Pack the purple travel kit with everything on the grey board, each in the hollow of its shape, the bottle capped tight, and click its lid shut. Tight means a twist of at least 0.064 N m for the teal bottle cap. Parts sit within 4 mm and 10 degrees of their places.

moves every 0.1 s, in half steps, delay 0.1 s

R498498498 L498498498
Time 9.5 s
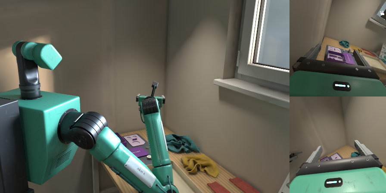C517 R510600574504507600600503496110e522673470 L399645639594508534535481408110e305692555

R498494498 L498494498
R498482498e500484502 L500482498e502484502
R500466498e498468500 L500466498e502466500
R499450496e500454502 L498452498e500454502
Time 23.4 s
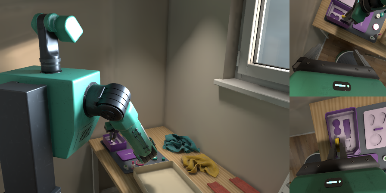C517 R452691630485594530589499546013e502657534 L409655606533591527565498424110e318657568

R502516498
hold
hold
hold
hold
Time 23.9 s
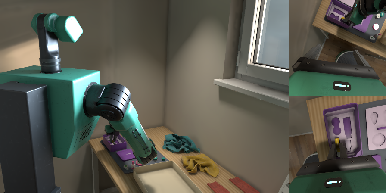C517 R452694630485594530589499547013e502658532 L409655607533591526565498424110e318657568

hold
R500498498
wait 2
R500506500500502502500
R500514502
R500520502
R500522500
R500522498
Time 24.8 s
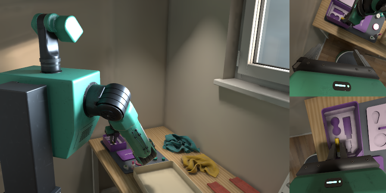C517 R452697631485594530589500546013e502659532 L409655606533591526565498424110e318657568

R500522498
R500514498
R500508498
hold
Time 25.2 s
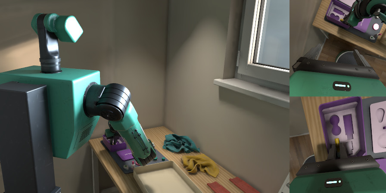C517 R452702631485594530589500546013e501659531 L409655606533591526565498424110e318657568

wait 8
R502498498
hold
hold
R502498498
hold
R502498498500500500505
hold
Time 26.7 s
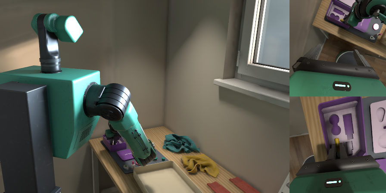C517 R452702631485594530589500546013e501659531 L409655607533591526565498424110e318657568

hold
hold
hold
hold
R500482498
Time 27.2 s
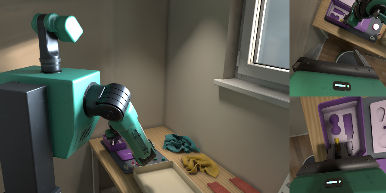C517 R452702631485594530589500546018e501659531 L409655607533591526565498424110e318657568

R502462498
R509440494500498500500e508490509
R522432486498492498500
R553448468497482496500
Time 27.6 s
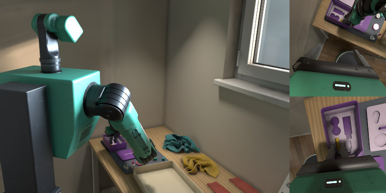C517 R453696631485594530589500546018e502658532 L409655607533591526565498424110e318657568

R587476452497472492500
R607492441495468493500e586484457
R609494440493466493504e581480453
R607494441493466493500e581476451
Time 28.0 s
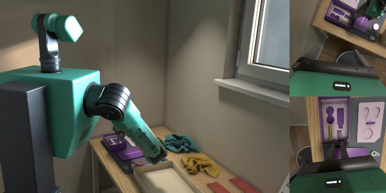C517 R468688622484595525579498561018e516655527 L409655607533591526565498424110e318657568

R605494441495466495507e579470452
R605494441495466495500e574468448
R607494441493466495510e570464449
R607494441493464497500e566462450
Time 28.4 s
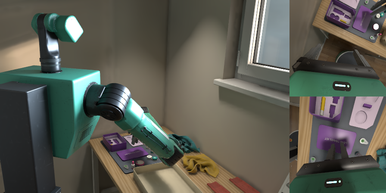C517 R490687610483597517562497578018e533649515 L410655606533591526565498424110e318657568

R602494444493466497503e558462451
R587504450495472497500e545468458
R568518462496478499504e531480466
R535540478498486500500e507500483
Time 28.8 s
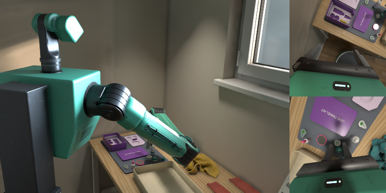C517 R512687599482598509542500591031e546642505 L410655606533591527565498424110e318657568

R509556494
R496552499
R496536501
R496516499
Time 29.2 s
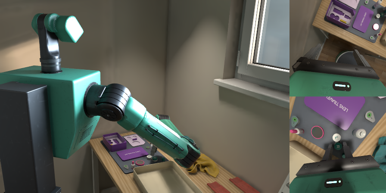C517 R516697596481598507536501593035e546643502 L410655606533591527565498424110e318657568

hold
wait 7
R498498498
hold
hold
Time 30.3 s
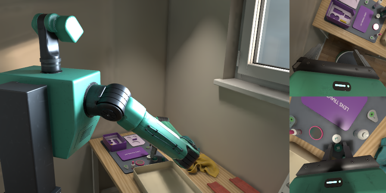C517 R516699596481598507536501593035e545643501 L410655606533591527565498424110e318657568

R496510501
R492520501500502500500
R492520499
R496514499
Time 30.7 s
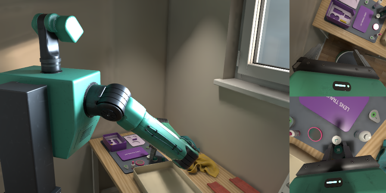C517 R515702597481598507537501593035e544644502 L410655606533591527565498424110e318657568

R498506498502500500500
hold
hold
hold
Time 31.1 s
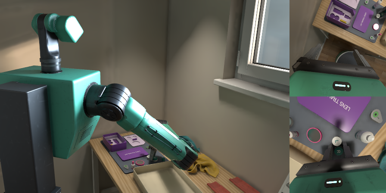C517 R515703597481598507537500593035e544645501 L410655606533591527565498424110e318657568

R500498500500500500488
hold
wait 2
R500498498500500498496
hold
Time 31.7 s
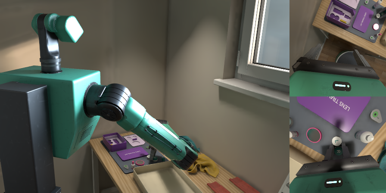C517 R515703597481598507537500593026e544645502 L410655606533591527565498424110e318657568

hold
hold
R498482498
R498460498
R494436501
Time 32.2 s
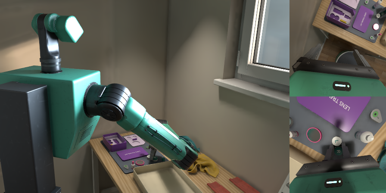C517 R515702597482598507537500593026e544645502 L410655606533591527565498424110e318657568

R487422506500502500500
R460430525500512500500
R433452546500522500500e464516559
R409476561500526500500e442528575
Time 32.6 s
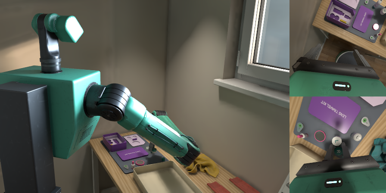C517 R512689599482598508540500592026e546642505 L410655606533591527565499424110e318657568

R402490568500528498500e431528581
R399496570500530498500e425522582
R398498569500530500500e422518579
R396496569502530500500e418514577
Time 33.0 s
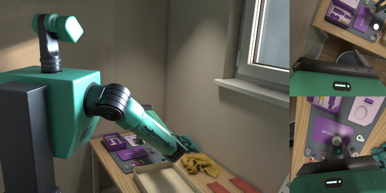C517 R492686613485598510557500582026e532647521 L410655607533591527565498424110e318657568

R400498568502528500500e415508574
R400498568502528500500e413502570
R398496569502530500500e407496571
R400496566502530500500e408490567
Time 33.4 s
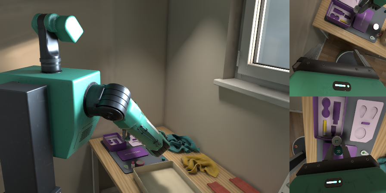C517 R471686628487598514574500568026e515649537 L410655606533591527565498424110e318657568

R402498566502528502500e405484563
R415508558502526502500e422480552
R431522547502524502500e443474545
R458538530e464482527
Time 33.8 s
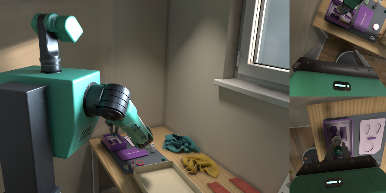C517 R450687642490598516586500551026e496646550 L409655607533591527565498424110e318657568

R478548514502504500500
R494546503
R498532498
R502516498
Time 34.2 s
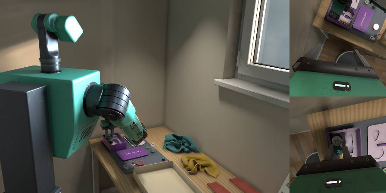C517 R444696646492598518589499546026e490644553 L409655607533591527565498424110e318657568

hold
hold
R502498498
hold
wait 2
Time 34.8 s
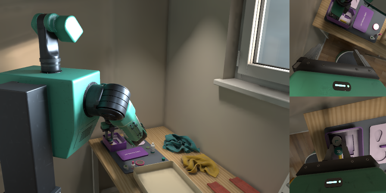C517 R444698646492598518589499546026e490645553 L409655607533591526565498424110e318657568

hold
hold
R504498497
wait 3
R502504498
R504510499
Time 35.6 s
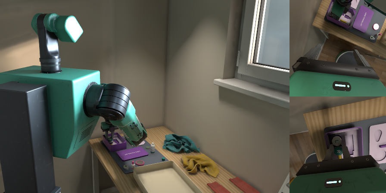C517 R445698646492598518589499546026e490645553 L409655607533591526565498424110e318657568

R504516499498500502500
R502516498
R502512498500500500500
R502508498
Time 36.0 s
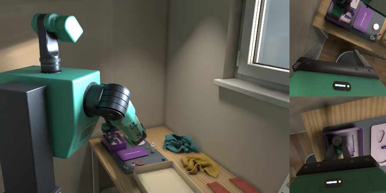C517 R445701647491598517589500546026e489645553 L409655606533591527565498424110e318657568

R502510498
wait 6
R502506498
hold
R500508498
R499512496
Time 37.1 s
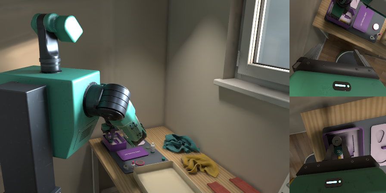C517 R445701647491598518589500546026e489645553 L409655606533591527565498424110e318657568

R499516496
R500514498
hold
R502508498
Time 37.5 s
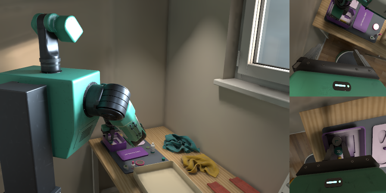C517 R445703647491598517589500546026e488645553 L409655606533591527565498424110e318657568

hold
hold
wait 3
R502508498500500500510
R502508498500500500503
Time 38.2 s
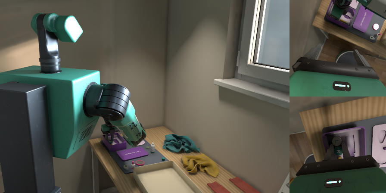C517 R445703647491598518589500546026e488645553 L409655606533591527565498424110e318657568

R504508497
hold
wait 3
R504494497
R504476497
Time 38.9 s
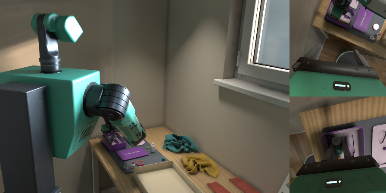C517 R445703647491598518589500546030e488645553 L409655606533591527565498424110e318657568

R502450498
R501434496
R501442496
R502460498e499492506
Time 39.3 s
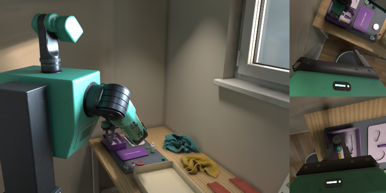C517 R445695647491598518589500546029e491643553 L409655607533591526565498424110e318657568

hold
R500494498
hold
hold
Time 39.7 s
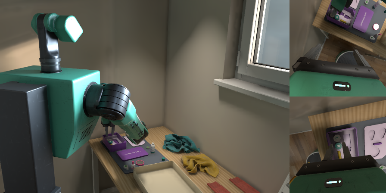C517 R445690647491598517589500546029e491642554 L409655607533591526565498424110e318657568

Re508488509
Re527470518
R502498498e539456524
R502500498e539448526
